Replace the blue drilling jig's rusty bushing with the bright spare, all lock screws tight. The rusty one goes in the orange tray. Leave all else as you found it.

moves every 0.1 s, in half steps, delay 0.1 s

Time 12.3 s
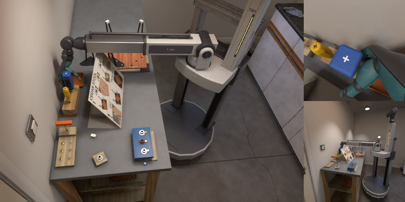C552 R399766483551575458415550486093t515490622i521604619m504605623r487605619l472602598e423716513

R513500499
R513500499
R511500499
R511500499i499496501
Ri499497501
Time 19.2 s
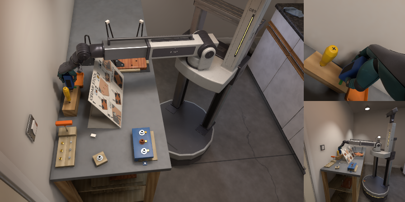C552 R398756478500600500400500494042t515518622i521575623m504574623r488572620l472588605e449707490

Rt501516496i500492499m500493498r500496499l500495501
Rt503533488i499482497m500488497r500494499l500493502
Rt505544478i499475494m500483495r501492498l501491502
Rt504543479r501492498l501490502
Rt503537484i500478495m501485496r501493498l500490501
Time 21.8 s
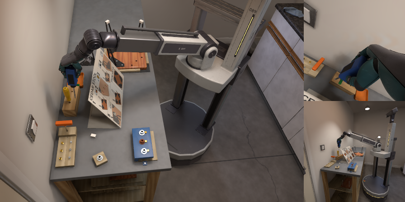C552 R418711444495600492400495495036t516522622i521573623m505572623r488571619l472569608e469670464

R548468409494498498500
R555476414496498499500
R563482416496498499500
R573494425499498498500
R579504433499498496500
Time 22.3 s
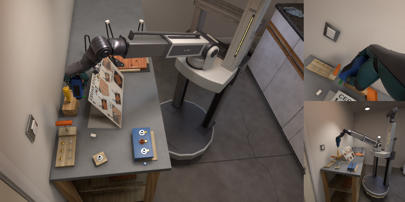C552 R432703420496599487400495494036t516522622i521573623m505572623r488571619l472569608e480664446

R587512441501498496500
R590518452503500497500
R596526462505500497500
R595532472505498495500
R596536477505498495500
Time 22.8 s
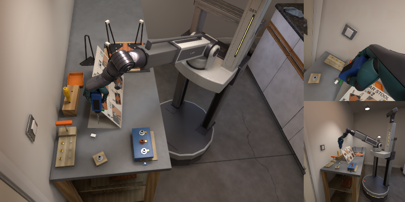C552 R456707405498599489400497493036t516522622i521573623m505572623r488571619l472569608e500667433

R594536484507500498500
R594538489507500498500
R596542491507500498500
R594546491505500495500
R591546492505500495500
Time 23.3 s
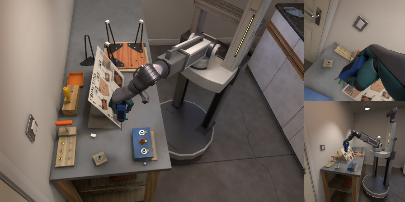C552 R482718401499600495400499493036t516522622i521573623m505572623r488571619l472569608e523677429

R585546492505500497500t502543478i499475493m500482493r501493499
R579546491505500497500
R560540492505500497500
R543534495503500497500
R519526499r501491498
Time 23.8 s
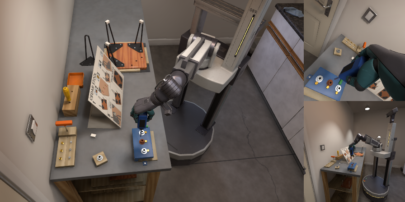C552 R505731399501600500400501493036t515522622i521573623m504572623r488571620l472569608e542687427

R504518499
R498510499501500498500
hold
hold
hold
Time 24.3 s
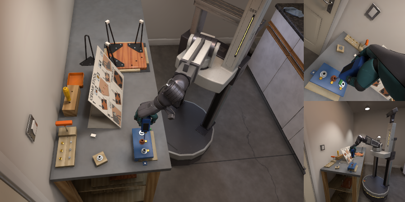C552 R508736398502600500400502493036t515522622i521572623m504572623r488571620l472569608e544691426

hold
R498498501
R497498503
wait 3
R499504502
R503510503
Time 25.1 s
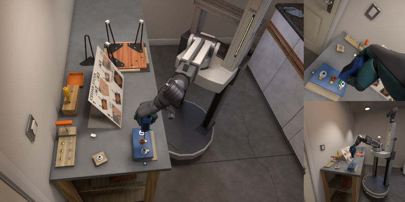C552 R508736399502600500400502493036t515522622i521572623m504572623r488571620l472569608e544691427

R508516502
R510518503
R505516504
R499512502
R498510501
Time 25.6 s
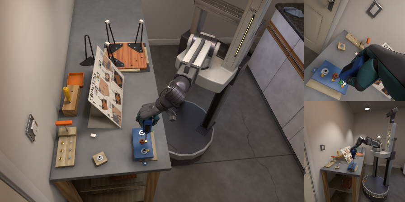C552 R510741399502600500400502493036t515522622i521572623m504572623r488571620l472569608e546694427

R498508501
R498506499
R498504499
hold
hold
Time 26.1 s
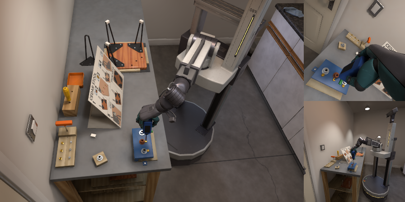C552 R510743399502600500400502493036t515522622i521572623m504572623r488571620l472569608e546696427

hold
R498502501
R498506501
R498510501
R496512499
hold
R498510499
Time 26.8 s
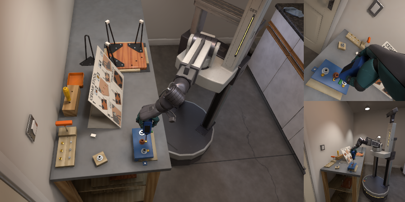C552 R510743399502600500400502494035t518522621i521573623m504571622r488569620l472569608e546697428

hold
R498508499
Rt498543479r500494499
hold
hold
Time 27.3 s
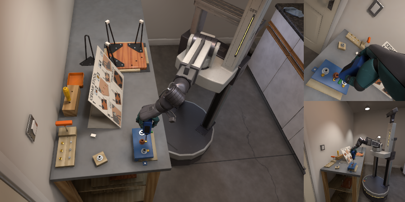C552 R510743399502600500400502493035t518522621i521573623m504571622r487569620l472569608e546697427

R498508499
hold
Rt498543479r501492498
R498508501
hold
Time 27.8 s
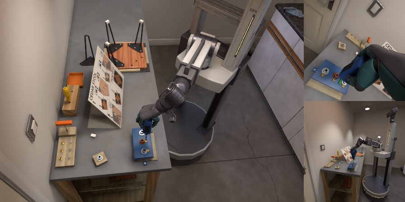C552 R510743399502600500400502493035t517522621i521573623m504571623r487569620l472569608e546697427

hold
R498508501
hold
R498508499
R498508499
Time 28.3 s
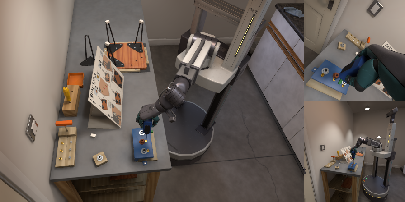C552 R510742399502600500400502493035t517522621i521573623m504572623r487570620l472569608e546696427

Rt497543479m501482493
R498508501
hold
R498508499
R498508499
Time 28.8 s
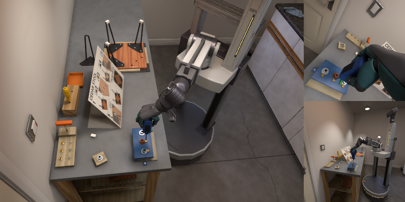C552 R510742399502600500400502493036t514522621i521572623m505572623r487571620l472569608e546696427

hold
Rt502543480i499476494r502491498
R498508499
hold
hold
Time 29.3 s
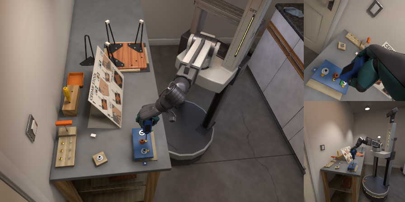C552 R510742399502600500400502493036t511521621i521571623m505572623r488572620l472569608e546696427

Rt506544480i499478494
hold
hold
hold
hold
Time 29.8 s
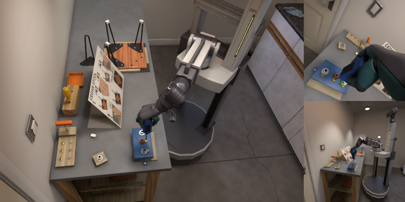C552 R510742399502600500400502493036t512521621i521571623m505572623r488572620l472569608e546696427

hold
Rt507544480
hold
hold
hold
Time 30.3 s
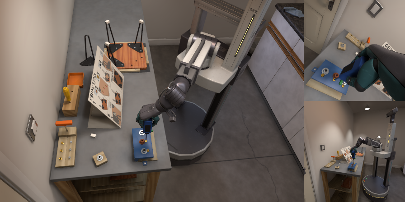C552 R510742399502600500400502493036t514521621i521571623m505572622r488571620l472569608e546696427

hold
hold
hold
hold
hold
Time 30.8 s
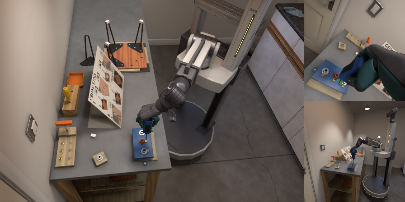C552 R510742399502600500400502493036t515521622i521571623m505571622r488570620l472569608e546696427

hold
hold
hold
hold
hold
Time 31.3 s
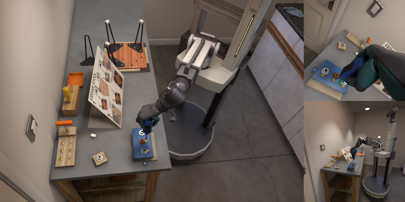C552 R510742399502600500400502493036t515521622i521571623m505571622r488570620l472569608e546696427

hold
hold
hold
hold
hold
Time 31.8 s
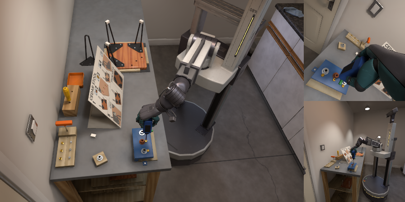C552 R510742399502600500400502493036t515521622i521571623m505571622r488570620l472569608e546696427

hold
hold
hold
hold
hold
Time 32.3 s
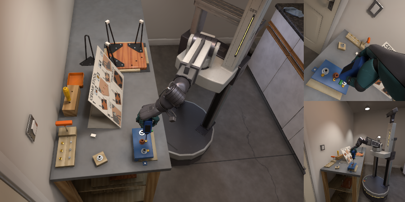C552 R510742399502600500400502493036t515521622i521571623m505571622r488570620l472569608e546696427

hold
hold
hold
hold
Rt505545479i500477494m500483494r500492498
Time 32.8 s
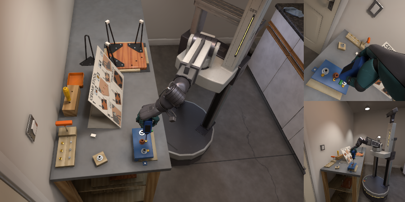C552 R510742399502600500400502493036t515521622i521571623m505571622r488570620l472569608e546696427

hold
hold
hold
R498504501
R498496501
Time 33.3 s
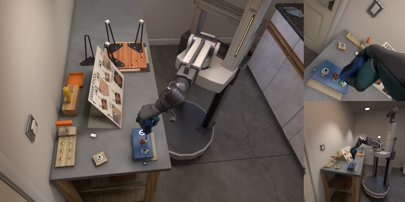C552 R510742399502600500400502493036t515521622i521572623m504571622r487570620l472569608e546696427

R496486501
R496474501
R490462506
R480450511
R463438523
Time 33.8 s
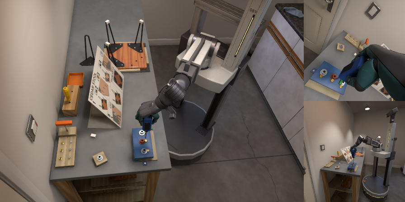C552 R509736400502600500400502493036t516521622i521572623m504571622r487570620l472569608e546692428

R447432535501500502500
R432428543
R427430546499500502500
R425432546499500504500
R425432548
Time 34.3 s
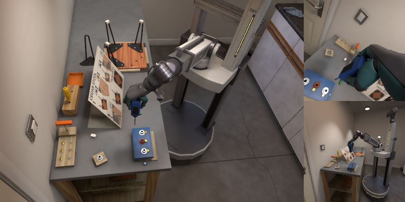C552 R493717410501600500400501493036t516521622i521572623m504571622r487570620l472569608e534677435

R422432549501500502500
R422434549501500502500
R421436547501500504500
R420438549
R420438550501502504500
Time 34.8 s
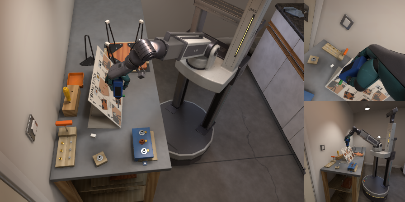C552 R473699423498600500400498493036t516521622i521572623m504571622r487570620l472569608e517662445

R420440550
R417446552501500504500
R417452554
R416460558501500504500
R411470558
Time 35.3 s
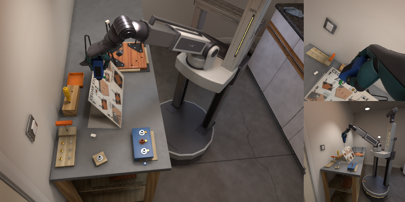C552 R450685438496600500400496493036t516521622i521572623m504571622r487570620l472569608e499649455

R409488558
R409504560
R413524559
R418540556502500501500
R423558553
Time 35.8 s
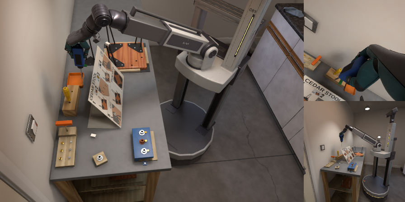C552 R426686454496600500400496493036t516521622i521572623m504571622r487570620l472569608e478647468

R430568549501500498500
R439578548
R447584543501500498500
R451588541501502496500
R452592539
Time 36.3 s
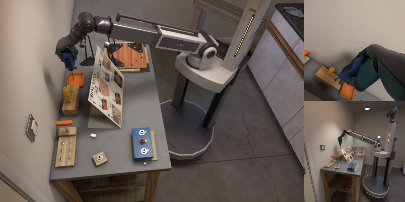C552 R409706468498600501400498493036t516521622i521572623m504571622r487570620l472569608e461663480

R456592538501500498500
R459590534501500498500i499476493r502492498
R465576528501500498500
R474562520
R484544512r501493498
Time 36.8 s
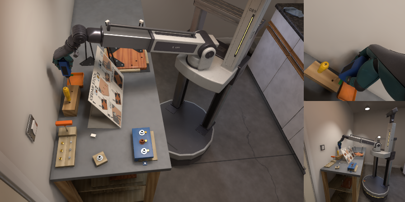C552 R398730477501600501400501493036t516521622i521572623m504571622r488570620l472569608e449683488

R495528505
R501512498t503544479
hold
hold
hold
hold
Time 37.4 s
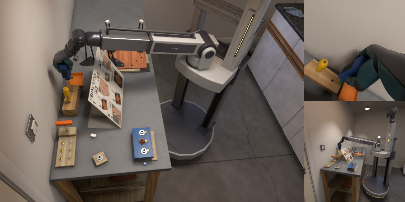C552 R397735478501600501400501493036t516521622i521572623m504571622r488570619l472569608e448689490

hold
R503498497
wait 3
R500502500501500498500
R500508500
R500512500499500498500
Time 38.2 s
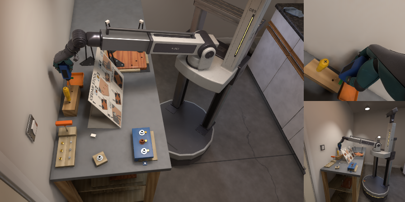C552 R397736478501600501400502493036t516521622i521572623m504571622r488570619l472569608e448689489

R500514500
R500518500
R500520500
R501522498
R501528498
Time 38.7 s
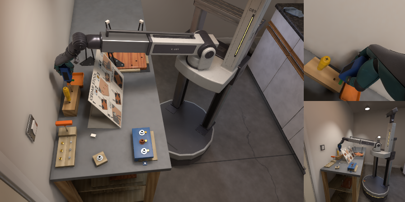C552 R397741478502600501400502493036t516521622i521572623m504571622r488570619l472569608e447693490

R501542498
R500550500
R500544500
R501534498
R501520498
